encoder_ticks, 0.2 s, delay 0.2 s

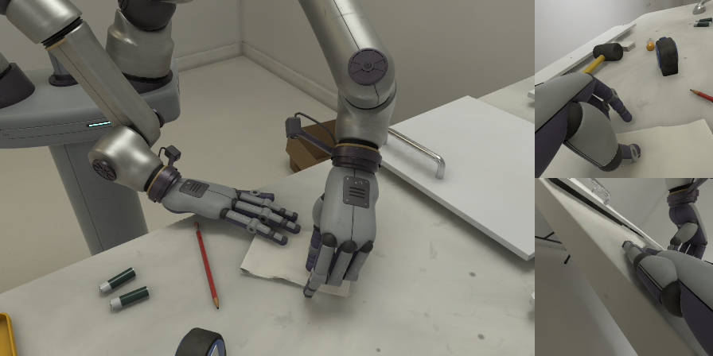R joints -48 82 91 -4 -38 -12, 448 326 681, 18 36 -92, 48 78 40, 34, tips 61 115 82, 33 159 106, 6 172 108, -22 161 105. L joints 27 50 69 42 33 -69, 615 409 760, 6 -30 -95, -98 17 -12, 14, tips 16 -26 137, 25 -76 138, 6 -36 99, -11 -31 88. Camera 1000 293 1222, -79 12 -60, 18 98 -4
1504,2986,3086,2005,1620,1913,34,61,115,82,33,159,106,6,172,108,-22,161,105,2355,2612,2838,2521,2428,1263,14,16,-26,137,25,-76,138,6,-36,99,-11,-31,88

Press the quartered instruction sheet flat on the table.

1502,2964,3097,2008,1638,1914,32,61,115,81,33,158,105,5,167,114,-22,159,108,2357,2616,2839,2529,2427,1253,16,15,-24,137,25,-76,138,5,-36,98,-11,-31,88
